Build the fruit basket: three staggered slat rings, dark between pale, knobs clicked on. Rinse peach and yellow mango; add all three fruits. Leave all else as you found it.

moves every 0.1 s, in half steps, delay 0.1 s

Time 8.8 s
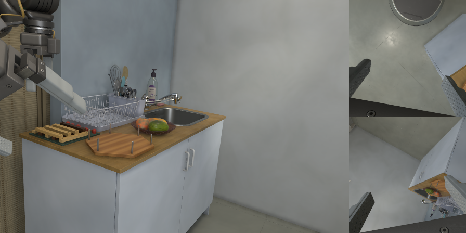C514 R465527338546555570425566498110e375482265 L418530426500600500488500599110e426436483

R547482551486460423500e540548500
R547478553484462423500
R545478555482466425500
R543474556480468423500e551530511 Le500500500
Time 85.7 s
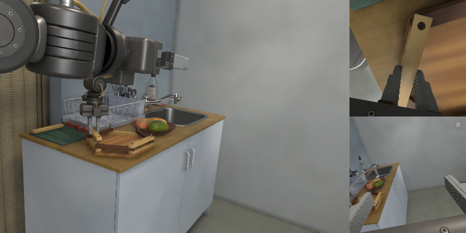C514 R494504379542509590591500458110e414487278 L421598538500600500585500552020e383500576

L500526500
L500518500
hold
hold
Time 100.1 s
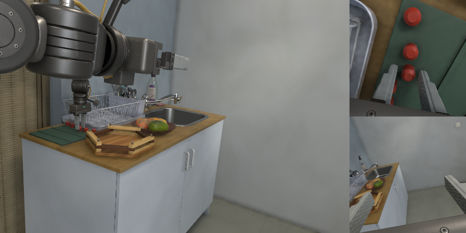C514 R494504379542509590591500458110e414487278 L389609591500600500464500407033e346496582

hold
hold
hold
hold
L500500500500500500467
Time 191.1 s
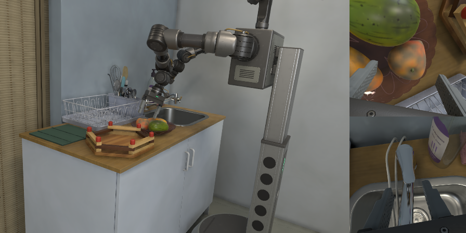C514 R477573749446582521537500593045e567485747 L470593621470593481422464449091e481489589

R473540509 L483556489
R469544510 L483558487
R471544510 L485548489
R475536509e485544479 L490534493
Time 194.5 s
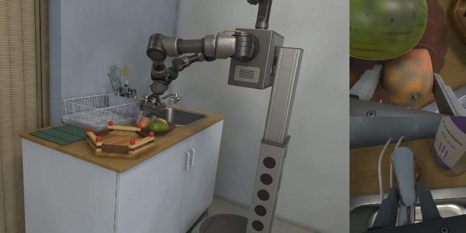C514 R469586753446582522537500593029e561499739 L466604619470593481422464449073e481498588

L525424517
L529424524502502500497
L532434540506504500500
L537448558510506501500e510458533
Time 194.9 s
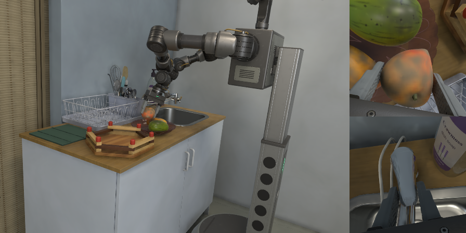C514 R469586753446582522537500593029e560499739 L472588625469594483421465450072e481487590

L545466583516510499500e514466541
L552480603522516497500e516482545
L557494619528520498500e514502539
L557500625530522498500e516514543
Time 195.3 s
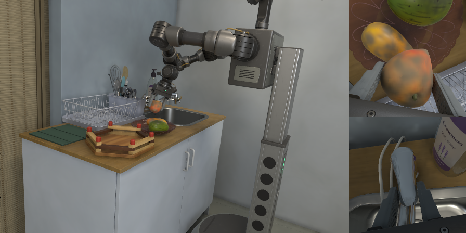C514 R469586753446582522537500593029e560499739 L482583644469595499416473453072e483484598

L561510628532522496500e514528541
L559518627530522496500e518534541
L559528625530522494500e516542539
L559538623530524494500e520554537
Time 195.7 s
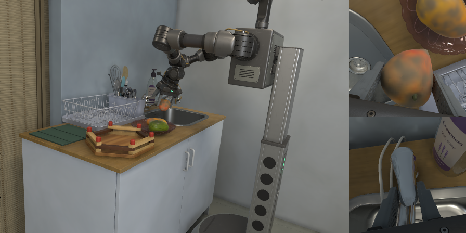C514 R469586753446582522537500593029e560499739 L492586666473594520410482461072e486488605

L559544621530524494500e520568531
L557546619528524494500e524566533
L556552613527524491500e528570532
L550552605526522493500e532570532
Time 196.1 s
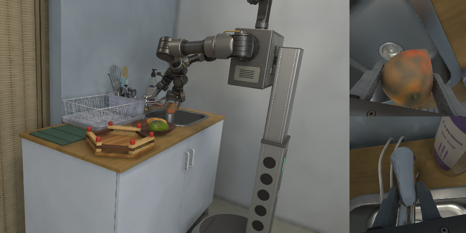C514 R469586753446582522537500593029e561499739 L505596693484589543403495475072e492503614

L539558588522518495500e535572528
L526564570518512497500e537570524
L509570551514506499500e537568518
L500570540516502501500e536568510
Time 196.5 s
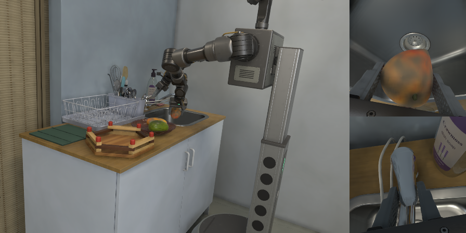C514 R469586753446582522537500593029e561499739 L511609709491583555401500484072e500517620

L494560544522502503500e536570506
L491548554532500506500e540572502
R498498496 L488530563540500506500e544576500
R496494498 L488516565542500506500e550580499
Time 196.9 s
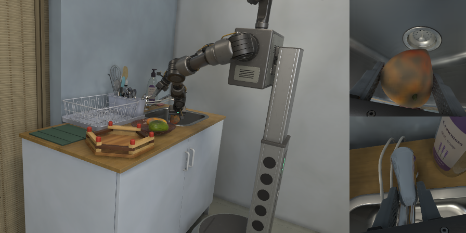C514 R469586753446582522537500593029e561499739 L510619720490571570401501485072e508531622

R492488500 L489502561540500508500e554574499
R488480501 L489496551534498508500e558564503
R482474503500500502500 L490494536526498505500
R480472505 L493494520516498503500
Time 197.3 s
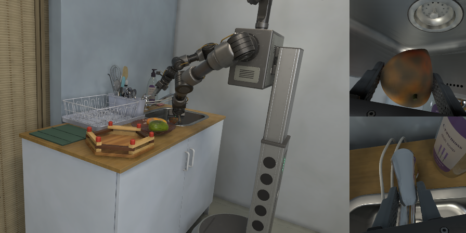C514 R467584753448582521537500593029e559498738 L508619731487554583401500485072e519543623

R482476503 L496496508510500503500
R484480503
R488486501
hold
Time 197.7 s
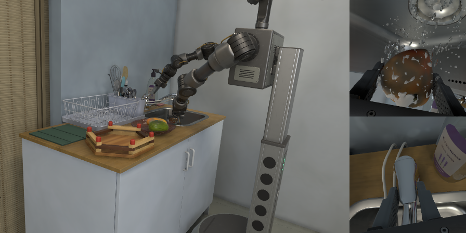C514 R465581754448583521537500593029e558497736 L507619732487550586401500485072e521544623

hold
hold
hold
L498498500497510518500
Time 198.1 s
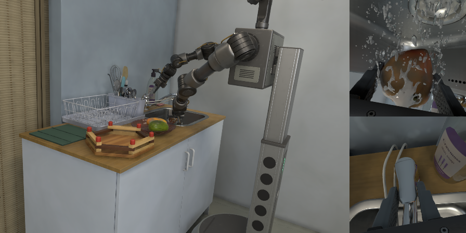C514 R465581754448582521537500593029e558497736 L507619732487550586401500485072e521544623

L500498500494520536500e500498502
L500498500494526544500
L500500498494524542500e500502498
L498498498496524540500
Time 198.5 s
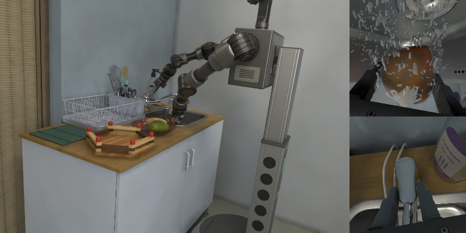C514 R465581754448582521537500593029e558497736 L507619732487550585403477498072e521544623

L500498498496522536500
L500498498496518532500e500500500
L502498500496514528500
L502500498497512520500
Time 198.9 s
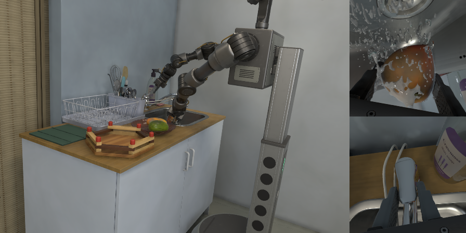C514 R465581754448582521537500593029e558497736 L507619732486550586413453513072e521544623

L500498500497510516500
L498498498
hold
L500498498502496494500
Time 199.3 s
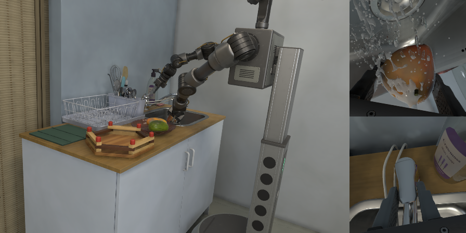C514 R465581754447582521537500593029e558497736 L507619732487550585417447518072e521543624

L500498498503494488500
L500498498503490482500
L498498498503486478500
L500500500504482472500
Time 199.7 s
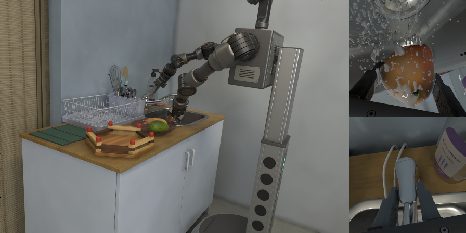C514 R465581754447582521537500593029e558497736 L507619732487550586411456512072e521544623

L500500500506480466500
L500498498506478462500
L500498496506478460500
L498496498508476458500
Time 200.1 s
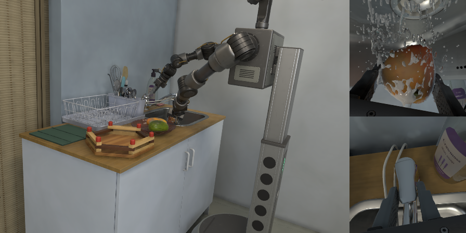C514 R465581754447582521537500593029e558497736 L507619732486550585402479497072e521546621

L500498500509474454500
L502500500507472454500
L500498500507474454500
L500498498506474456500
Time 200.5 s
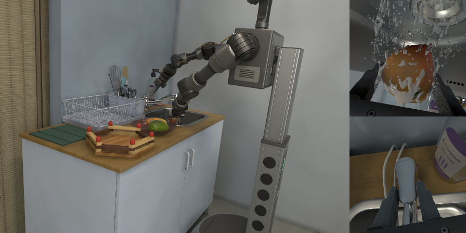C514 R465581754447582521537500593029e558497736 L507619732486550585402507480072e523549620

L498498498508476458500
L500498498506476460500
L500500498506478462500
L500498500506482468500
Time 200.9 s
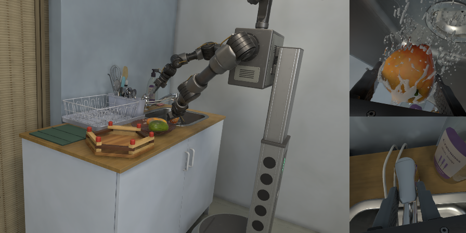C514 R465581754447582521537500593029e558497736 L507619732486550585413535465072e524551619

L500500498505486474500
L500496498503488480500
L500498498503490484500
hold
